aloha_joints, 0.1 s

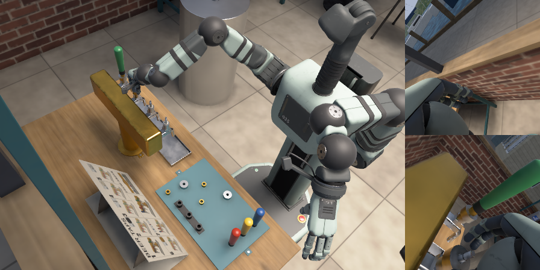R joints 138 19 -3 86 62 -23 43, 476 -514 263, -1 -10 -100, -15 -98 10, 37, tips 13 13 104, 20 63 105, 5 63 105, -8 36 47. L joints 166 4 16 71 73 -48 -13, 498 302 542, 1 0 -100, -66 -75 0, 81, tips 13 10 103, 18 -89 104, 3 -89 105, -11 -90 102. Torso joints 691. Base. Camera 862 337 1237, -39 -43 -81, -80 60 7
[2.897, 0.074, 0.286, 1.246, 1.274, -0.831, -0.223, 1.00, 0.013, 0.010, 0.103, 0.018, -0.089, 0.104, 0.003, -0.089, 0.105, -0.011, -0.090, 0.102, 2.409, 0.335, -0.052, 1.496, 1.080, -0.406, 0.744, 0.46, 0.013, 0.013, 0.104, 0.020, 0.063, 0.105, 0.005, 0.063, 0.105, -0.008, 0.036, 0.047, 0.691, 0.000, 0.000, 0.000]

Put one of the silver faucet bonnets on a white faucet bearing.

[2.896, 0.073, 0.287, 1.245, 1.274, -0.831, -0.222, 1.00, 0.013, 0.010, 0.103, 0.018, -0.089, 0.104, 0.003, -0.089, 0.105, -0.011, -0.090, 0.102, 2.638, 0.452, -0.125, 1.774, 0.820, -0.076, 0.434, 0.50, 0.013, 0.011, 0.104, 0.020, 0.065, 0.105, 0.005, 0.064, 0.105, -0.008, 0.036, 0.047, 0.691, 0.000, 0.000, 0.000]
